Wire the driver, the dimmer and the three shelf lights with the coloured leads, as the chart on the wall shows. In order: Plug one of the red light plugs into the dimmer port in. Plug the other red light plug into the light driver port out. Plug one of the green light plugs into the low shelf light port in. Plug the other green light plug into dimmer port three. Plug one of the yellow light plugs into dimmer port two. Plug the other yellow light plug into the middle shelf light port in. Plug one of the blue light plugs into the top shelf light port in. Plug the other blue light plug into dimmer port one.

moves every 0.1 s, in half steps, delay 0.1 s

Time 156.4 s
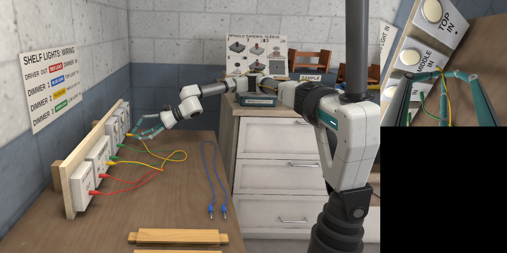C520 R442620544412547499547588500008t500485699i507504700m493504700e584562583

R500496497m505497499
R499492498m506497499
R493490498m506497499
R486488498
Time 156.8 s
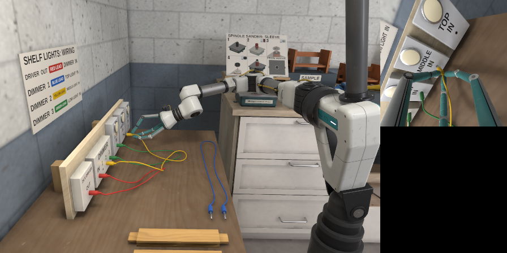C520 R442619544412547499547588500007t500485699i508505699m497503700e584562583

R479490498t500502499i498498499m503497498e477494492
R476492498t500506498i492495497m508494495
R474492499t500508498i489493496m511491494
R472492499t500507498m511491495
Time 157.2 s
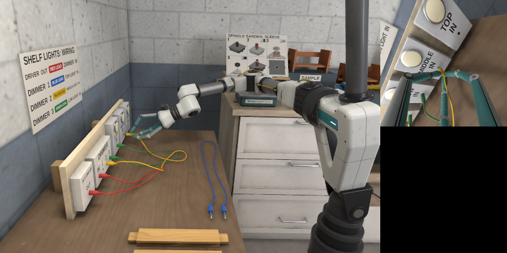C520 R439619543412547499547588500006t500487698i508506699m497505699e581561582

R470494500
R467494500
R467494500
hold
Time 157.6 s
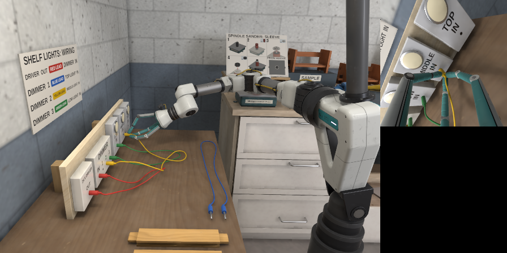C520 R437619543412548499548588500007t500489698i507508699m498507699e579561582

R486494501
R498494501
R503494500
R507494500
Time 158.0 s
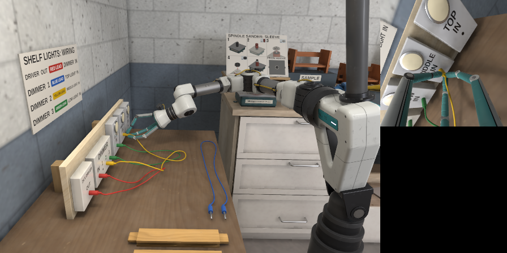C520 R436619543412548499548588500006t500489698i507508699m498507699e578561581

R508494501
hold
hold
hold
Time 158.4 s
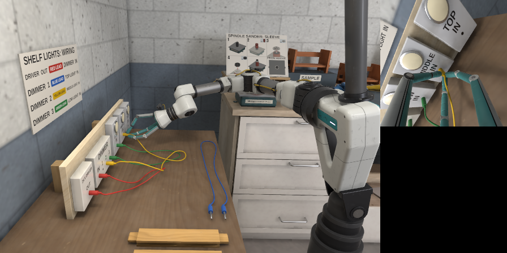C520 R436619543412547499547588501006t500488698i507507699m497505700e579561581

Rt500505499i492493496m509491496
Rt500501500i499496498m501496498
Rt500495501i507501500m490502500
Rt500493501i510503500m486504500
Rt500493501i510504501m487505500
Rt500497500i505503500
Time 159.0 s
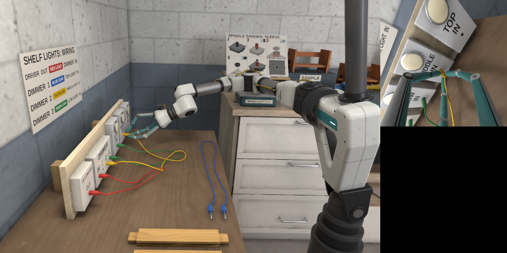C520 R436618544412547499547588500016t500483699i512507699m489507700e579561582

Ri501501500m498501500
R502498496m501500500
R505492496500500497500
R510484497501500494500
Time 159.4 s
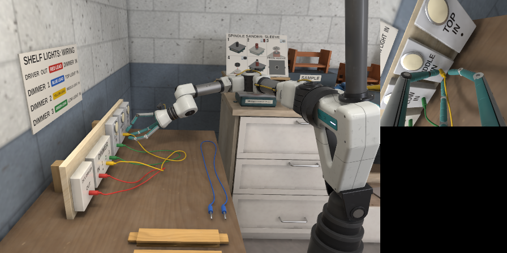C520 R436619544412547499547588500027t500480699i517510700m483510700e579561582

R521470494500500490500
R536454488499496486500
R552448473501490482500
R570446450503478480500
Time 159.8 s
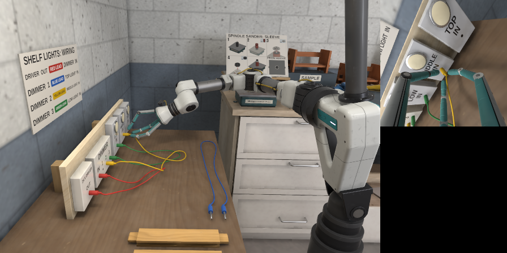C520 R441614543415553498553585501026t500480699i517510700m483510700e582559583

R583456427503468480500
R587466409501458484500
R588478401500454487500
R585486393501452492500
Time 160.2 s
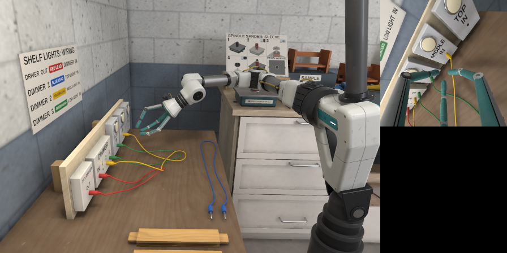C520 R452609532421560487559580511026t500480699i517510700m483510700e587558584

R585492391502450493500
R583496387501448494500
R581498389501448494500
R581498389501448494500e507500502
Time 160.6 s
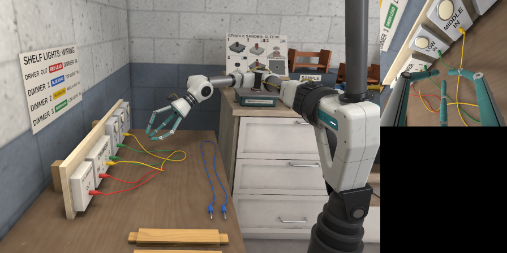C520 R466609512431563466557577528026t500480699i517510700m483510700e592559585

R580498387502450496500
R582498386502450496500
R582500386500450497500
R579500385500448497500
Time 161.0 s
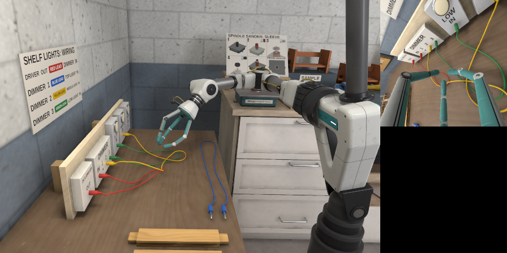C520 R477609497441565452550576542026t500480699i517510700m483510700e591559585

R579500385502448499500
R579498385502450499500
R579500385502450499500
R580500387500450500500e455500486
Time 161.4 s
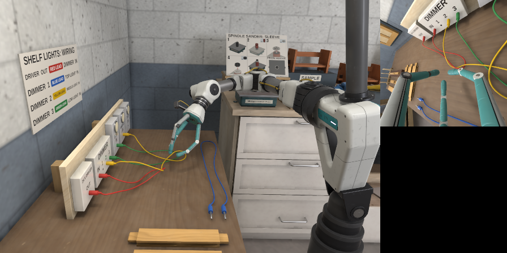C520 R491609476459566437536575555026t500480699i517510700m483510700e585560584

R579502385500448500500
R579506385500450500500
R579512385502450499500
R579520385500450497500
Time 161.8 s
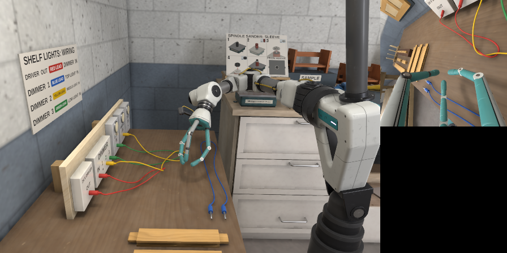C520 R504610458477566429520575563026t500480699i517510700m483510700e576560580

R572526393502454499500
R563534405500460500500
R551538424500468500500
R538536444500476500500e457518472
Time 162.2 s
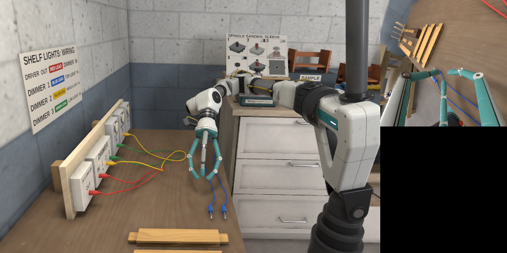C520 R515615443493567426506574567026t500480699i517510700m483510700e563562574

R527530462500484500500e470512480
R518520474500490500500
R512512483500494500500
R507504490500496500500
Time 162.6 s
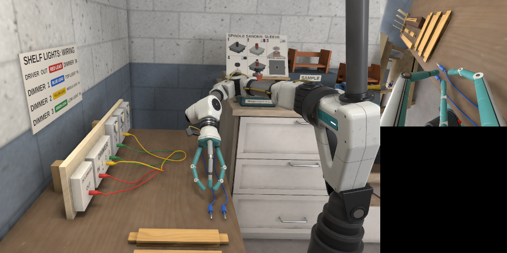C520 R518619438499567426501574567026t500480699i517510700m483510700e559563572

hold
hold
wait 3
R501502492
R502504483
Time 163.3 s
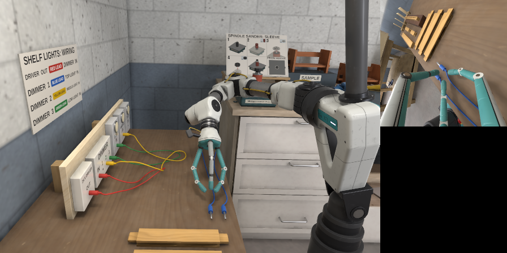C520 R519620438500567426501574567026t500480699i517510700m483510700e558564571

R502508469
R503514458
R502520449
R502526446
